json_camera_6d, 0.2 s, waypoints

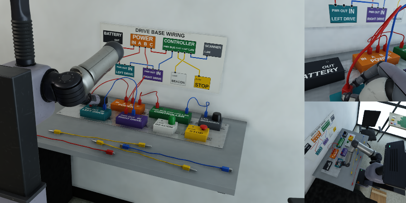R -316 8 1692, -35 37 86, 90 -13 42, 3, tips 14 28 104, 13 49 105, 5 38 53, -8 36 47. Base. Camera 735, 5 -92 -38
{"arm": {"position": [-0.316, 0.008, 1.692], "rotation": [-0.268, -0.920, 0.286, 0.899, -0.132, 0.417], "gripper": 0.003, "thumb": [0.014, 0.028, 0.104], "index": [0.013, 0.049, 0.105], "middle": [0.005, 0.038, 0.053], "ring": [-0.008, 0.036, 0.047]}, "base": [0.000, 0.000, 0.000]}

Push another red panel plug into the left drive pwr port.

{"arm": {"position": [-0.321, 0.023, 1.696], "rotation": [-0.269, -0.916, 0.298, 0.897, -0.125, 0.424], "gripper": 0.000, "thumb": [0.017, 0.057, 0.090], "index": [0.020, 0.020, 0.089], "middle": [0.005, 0.038, 0.053], "ring": [-0.008, 0.036, 0.047]}, "base": [0.000, 0.000, 0.000]}
